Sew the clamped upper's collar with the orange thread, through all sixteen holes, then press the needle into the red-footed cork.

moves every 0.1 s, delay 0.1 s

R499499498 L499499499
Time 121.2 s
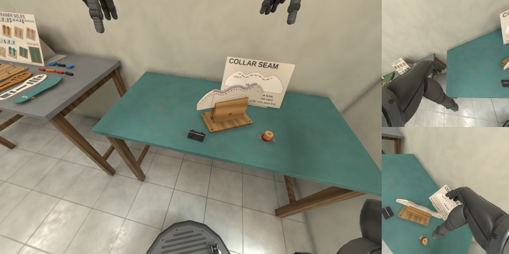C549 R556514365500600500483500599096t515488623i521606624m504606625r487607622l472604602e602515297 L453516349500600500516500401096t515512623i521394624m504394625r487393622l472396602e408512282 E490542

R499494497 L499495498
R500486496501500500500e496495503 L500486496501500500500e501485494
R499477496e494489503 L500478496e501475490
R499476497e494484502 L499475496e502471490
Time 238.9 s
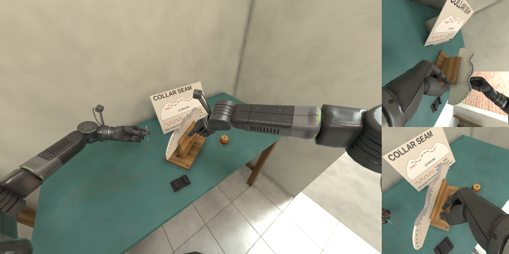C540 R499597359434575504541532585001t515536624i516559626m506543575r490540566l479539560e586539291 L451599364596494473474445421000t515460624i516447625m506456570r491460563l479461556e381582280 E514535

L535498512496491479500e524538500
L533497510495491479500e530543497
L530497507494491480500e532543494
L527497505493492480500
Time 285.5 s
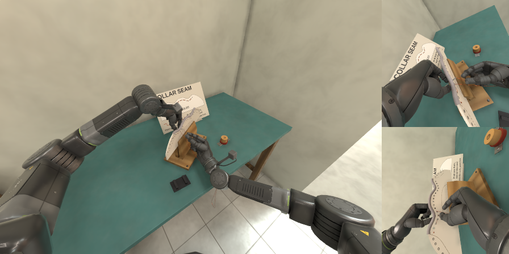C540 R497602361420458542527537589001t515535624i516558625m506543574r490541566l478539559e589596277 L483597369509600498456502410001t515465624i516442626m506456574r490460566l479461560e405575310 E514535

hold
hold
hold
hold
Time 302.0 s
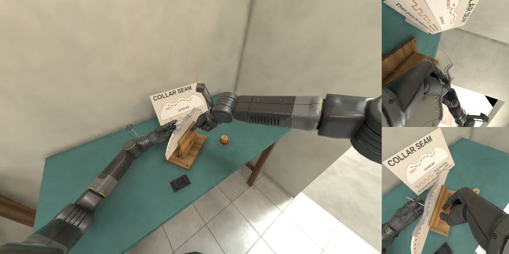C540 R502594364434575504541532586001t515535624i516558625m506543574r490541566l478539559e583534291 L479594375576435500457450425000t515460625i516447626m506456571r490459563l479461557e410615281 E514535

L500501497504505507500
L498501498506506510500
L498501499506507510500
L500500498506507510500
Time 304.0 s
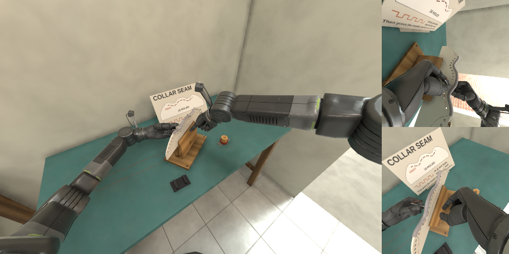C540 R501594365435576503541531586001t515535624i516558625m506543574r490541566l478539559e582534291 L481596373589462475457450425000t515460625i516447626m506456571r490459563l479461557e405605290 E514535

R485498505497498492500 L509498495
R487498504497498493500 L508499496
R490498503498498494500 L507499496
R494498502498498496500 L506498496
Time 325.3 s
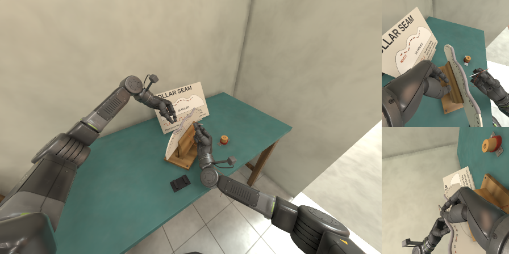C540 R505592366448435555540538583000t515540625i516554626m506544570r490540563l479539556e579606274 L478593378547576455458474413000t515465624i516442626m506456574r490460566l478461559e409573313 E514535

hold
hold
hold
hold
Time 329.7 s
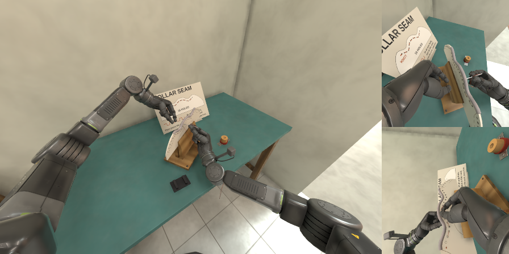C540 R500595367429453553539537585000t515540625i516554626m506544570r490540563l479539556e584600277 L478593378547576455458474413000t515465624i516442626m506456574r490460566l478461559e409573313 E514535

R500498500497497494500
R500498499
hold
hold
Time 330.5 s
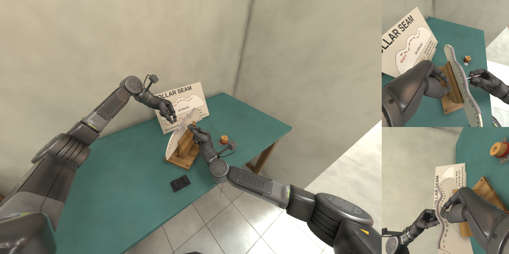C540 R499595367423462552538537585000t515540625i516554626m506544570r490540563l479539556e587596278 L478593378547576455458474413000t515465624i516442626m506456574r490460566l478461559e409573313 E514535

hold
hold
hold
hold
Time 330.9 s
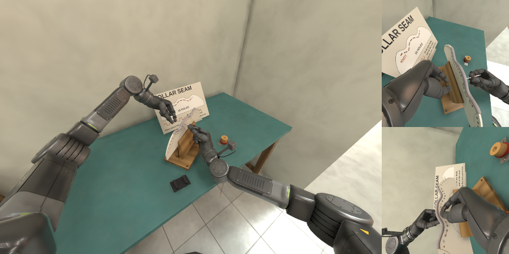C540 R499595368424461552538537585000t515540625i516554626m506544570r490540563l479539556e587596278 L478593378547576455458474413000t515465624i516442626m506456574r490460566l478461559e409573313 E514535

hold
hold
hold
hold
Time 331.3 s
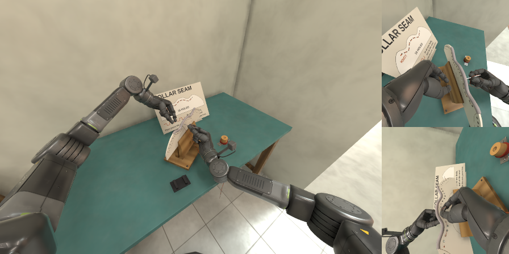C540 R499595368424461552538537585000t515540625i516554626m506544570r490540563l479539556e587596278 L478593378547576455458474413000t515465624i516442626m506456574r490460566l478461559e409573313 E514535

hold
hold
hold
hold
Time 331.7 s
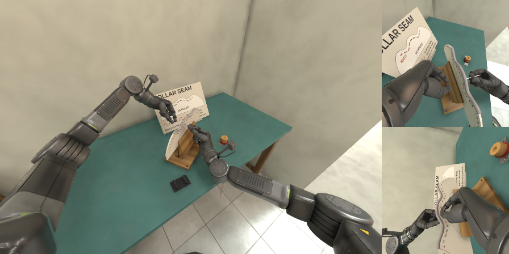C540 R499595368424461552538537585000t515540625i516554626m506544570r490540563l479539556e587596278 L478593378547576455458474413000t515465624i516442626m506456574r490460566l478461559e409573313 E514535

hold
R497499500 L506498496502501504500
R494499502 L512498493505503509500
R492498503 L516497491506503511500
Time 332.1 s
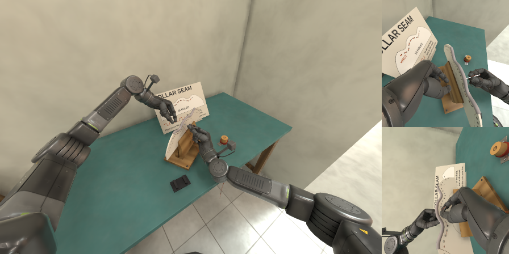C540 R498595368423461552538537585000t515540625i516554626m506544570r490540563l479539556e587596278 L479593378544578456458474413000t515465624i516442626m506456574r490460566l478461559e409573313 E514535

R493498503 L516497491506503511500
R494498503 L514497492505503510500
R495499502 L511498494504503508500
R496499501 L508498496503502506500
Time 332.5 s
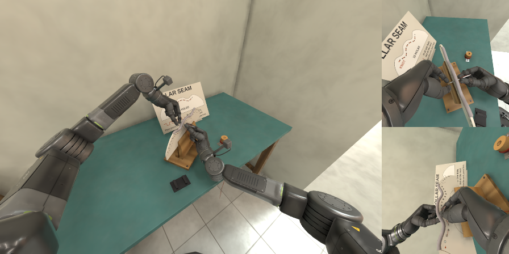C540 R495595370424461552538537585000t515540625i516554626m506544570r490540563l479539556e584596280 L484593375530587460458474413000t515465624i516442626m506456574r490460566l478461559e412570315 E514535

R497499500 L506499496502501504500
L504498497
hold
hold
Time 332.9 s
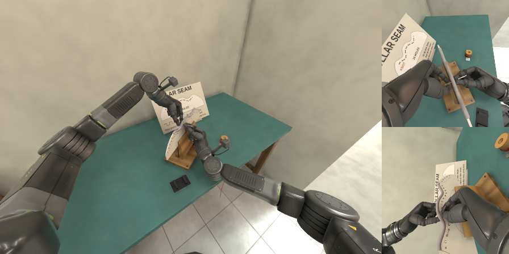C540 R494595370424461552538537585000t515540625i516554626m506544570r490540563l479539556e582596280 L486593374525589462458475413000t515465624i516442626m506456574r490460566l478461559e414569316 E514535

hold
hold
hold
L501498499
hold
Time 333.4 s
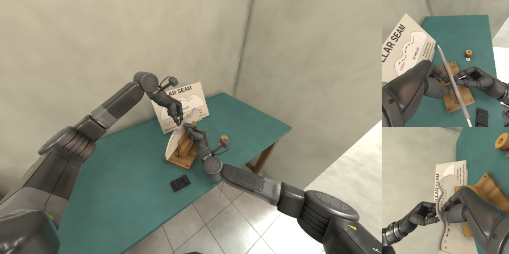C540 R494595370424461552538537585000t515540625i516554626m506544570r490540563l479539556e582596280 L486593374525589462458474413000t515465624i516442626m506456574r490460566l478461559e414569316 E514535

hold
L501499498
Lt500499500i500503499
Lt500496500i501506499
hold
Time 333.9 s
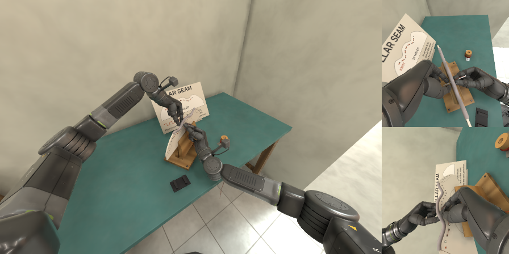C540 R494595370424461552538537585000t515540625i516554626m506544570r490540563l479539556e582596280 L486593374525589462458474413000t515464624i516444625m506456574r490460566l478461559e414569316 E514535

Lt500496500i500504500
Rt500504499i501496499 Lt500496500i500499500
Rt500502499i501497499m500500501 Lt500499499i500502499
Rt500499499i500501499m500500503r500500502l500500502 Lt500498499i500503499m500500498r500500499l501500499
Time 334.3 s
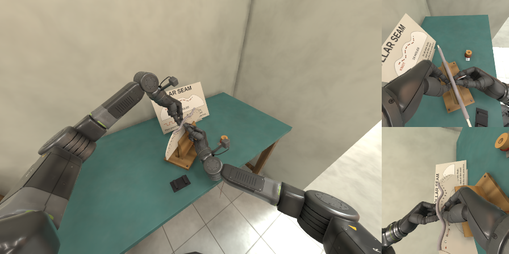C540 R494595370424461552538537585000t515541625i516554626m506544570r490540563l479539556e582596280 L486593374525589462458474413000t515461625i516446626m506456574r490460566l478461559e414569316 E514535

Rt499495500i499504500m500500504 Li500505499m500500497r500500498l501500498
Ri499504500r500500502 Lr500500497
Rt499495501i499503500r500500502l500500502 Lm500500498
Rt500495501 Lt500497499i500503499l500500499
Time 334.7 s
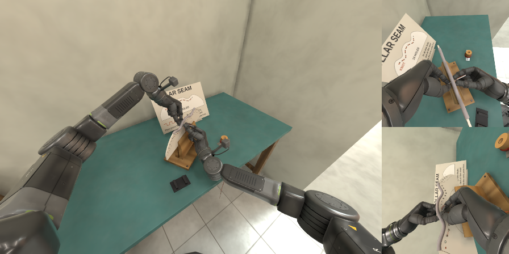C540 R494595370424461552538537584000t515538624i516557626m506544574r490540565l479539558e582596280 L486593374525589462458474413000t515461624i516447626m506456571r490460564l479461557e414569316 E514535

Ri500501500 Lr500499499
Rt500495500
R502499497e502497501 L498499500503500500500
R506500495 L495499501506500500500
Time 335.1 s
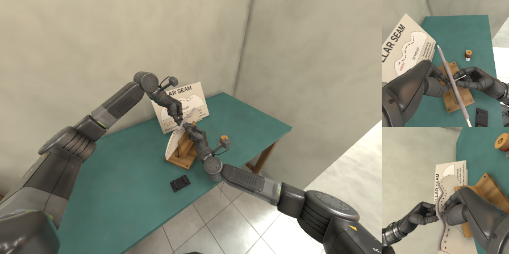C540 R494595370424461552538538585000t515536624i516558626m506544574r490540566l479539560e582596280 L486593374525589462458475413000t515461624i516447626m506456571r490459562l479461557e414569316 E514535

R509502493 L491499501510501500500
R510504493t500501500 L490500501512501499500
R509505493t500503500 L490501502514501499500
R507505494 L491502502514501499500
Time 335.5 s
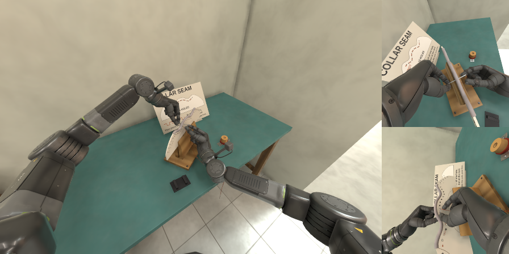C540 R497596368423462552538537585003t515533624i516558626m506544574r490540566l479539560e585596279 L482594376526593474457487410000t515461624i516447626m506456571r490459562l479461557e409570314 E514535

R505505494 L493502501512501499500
R503503496 L496501500509501499500
R502501497 L498500499505500500500t500499500i500501500
L500499499t500501500i500499500
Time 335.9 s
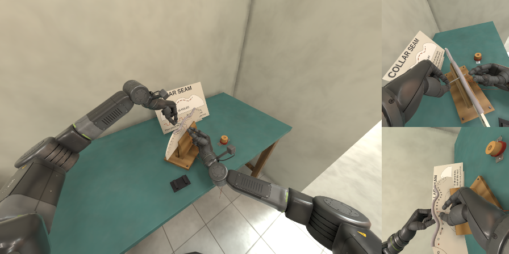C540 R499599366423461552538537585001t515535624i516558626m506544574r490540566l479539560e587598277 L480595377526596488456501410000t515461624i516447626m506456571r490459562l479461557e403573309 E514535

Lt500501500i500499500
Lt500502500i500498500
Lt500503500i500497500
Li499496500m500500501r500500501
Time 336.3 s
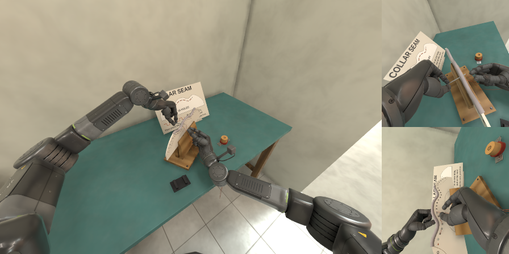C540 R499599366424461552538537585001t515535624i516558626m506544574r490540566l479539560e587598277 L480595377526596489457502410000t515463624i516445626m506456571r490459562l479461557e402573309 E514535

Lt500501500m500500502r500500502l500500502
L501498498m500500502
L507497496502500504500i500499500m500500502r500500502
L514496493505500509500l500500501
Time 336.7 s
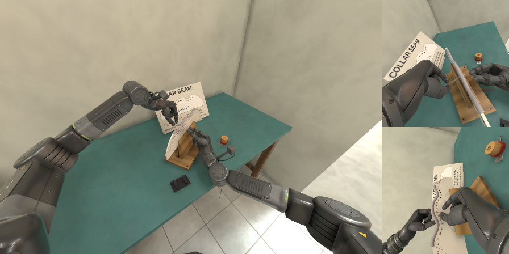C540 R499599366423461552538537585001t515535624i516558626m506544574r490540566l479539560e587598277 L480595377526596489457502410000t515465624i516442626m507456573r490459564l479461558e402573309 E514535

R501498499 L517496491506500511500m500500501r500501501
L516496491505500511500
L511497493504500508500r500500501
L508497496503500505500
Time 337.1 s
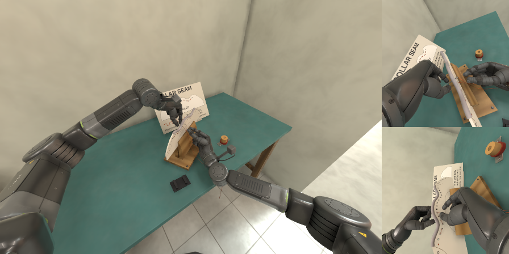C540 R499598366424461552538537585001t515535624i516558626m506544574r490540566l479539560e587598277 L485594375512599496456502410000t515465624i516442626m507456574r490460566l478461559e406571312 E514535

L503498498
L502498498
L501498498500500501500
hold
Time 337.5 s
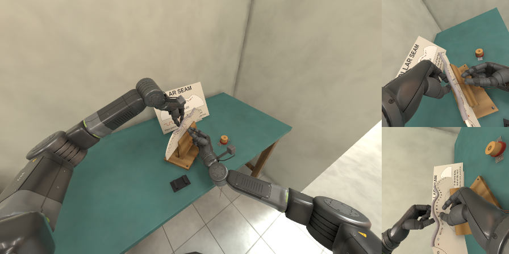C540 R499599366423461552538537585001t515535624i516558626m506544574r490540566l479539560e587598277 L486594374509600498456502410000t515465624i516442626m507456574r490460566l478461559e408571313 E514535

hold
hold
hold
hold
hold
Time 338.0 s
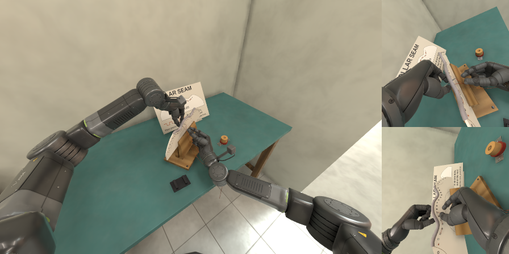C540 R499598366423461552538537585001t515535624i516558626m506544574r490540566l479539560e587598277 L486594374508600498456501410000t515465624i516442626m507456574r490460566l478461559e408570313 E514535

hold
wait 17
Lt500495500i500506500
hold
Lt500495500i501507499
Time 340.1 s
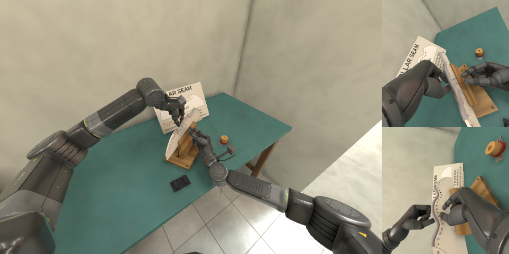C540 R499599366423461552538537585001t515535624i516558626m506544574r490540566l479539560e587598277 L486594374508600498456501410000t515464624i516443626m507456574r490460566l478461559e408570313 E514535

Lt500495500
L500499499t501498499i501504499m500500499r500500499
L498499500m500500498r500500498l501500499
R504498499501501501500 L495500502r500500497l501500498
